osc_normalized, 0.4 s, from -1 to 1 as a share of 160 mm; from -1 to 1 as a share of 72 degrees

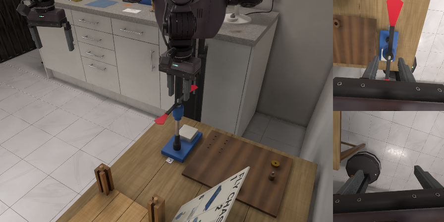R 415 -429 1124, 0 0 -100, 0 -100 0, 110. L 526 21 1049, 0 0 -100, -34 -94 0, 41. Base. Camera 1183 109 1480, -79 -15 -60, -18 98 -1

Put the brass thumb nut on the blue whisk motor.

[0.000, 0.003, 0.001, 0.000, 0.000, 0.000, -1.00, 0.023, 0.499, -0.090, 0.001, -0.002, 0.265, 0.26, 0.000, 0.000, 0.000]
